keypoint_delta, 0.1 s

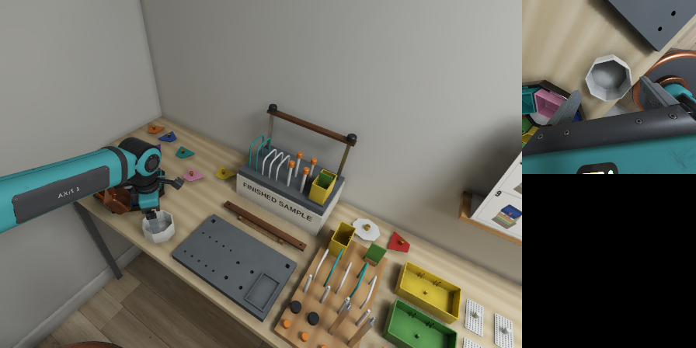R -271 679 532, 0 100 0, 30 0 -95, 105. Base. Camera 764, 5 68 73, 100 -7 0

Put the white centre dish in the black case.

R500505500
